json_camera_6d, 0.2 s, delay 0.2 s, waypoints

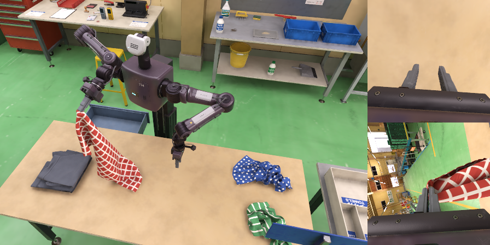R -488 -63 1180, -47 85 -22, 22 35 91, 2. L -34 253 1538, -4 82 57, -26 54 -80, 40. Base. Camera 2217, 1 -70 -72
{"right": {"position": [-0.488, -0.063, 1.180], "rotation": [-0.855, -0.380, 0.353, 0.218, 0.355, 0.909], "gripper": 0.002}, "left": {"position": [-0.034, 0.253, 1.538], "rotation": [0.964, 0.186, -0.192, -0.264, 0.544, -0.797], "gripper": 0.040}, "base": [0.000, 0.000, 0.000]}

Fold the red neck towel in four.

{"right": {"position": [-0.472, -0.044, 1.157], "rotation": [-0.858, -0.378, 0.347, 0.228, 0.326, 0.918], "gripper": 0.000}, "left": {"position": [-0.048, 0.260, 1.549], "rotation": [0.970, 0.176, -0.166, -0.237, 0.546, -0.804], "gripper": 0.037}, "base": [0.000, 0.000, 0.000]}
